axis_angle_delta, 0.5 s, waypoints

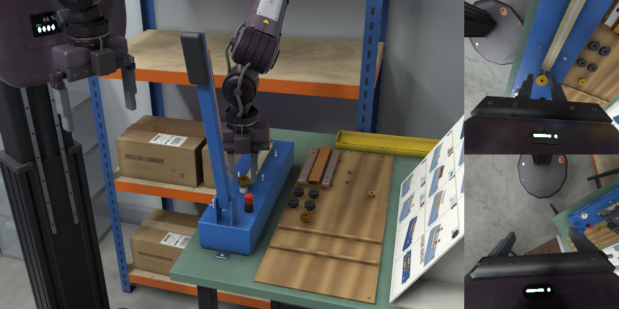R 267 -32 325, 0 0 -100, 0 100 0, 110. L 309 257 95, 0 0 -100, 69 72 0, 33. Base. Camera 1037 -448 676, -65 60 -46, 69 72 -3

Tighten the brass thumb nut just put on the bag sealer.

right position: 0.0 0.0 0.0; rotation: 0.72 -0.68 -0.14 0.1
left position: 0.0 0.1 -0.1; rotation: 0.00 0.00 1.00 60.7; gripper: 1.3
base: 0.0 0.0 0.0
